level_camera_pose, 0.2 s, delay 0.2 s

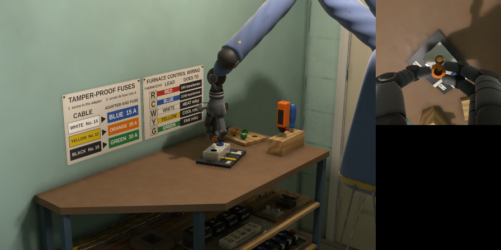R 109 714 2148, 0 100 1, -33 -1 94, 22, tips 0 -25 159, 15 19 160, -15 19 160. Camera 808, 0 29 96, 100 1 0
R527679787500600501467499594022t500500500i500500500m500500500

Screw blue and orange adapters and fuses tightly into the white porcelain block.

R525687788500600500467500594007t500503499i500497499m500496499
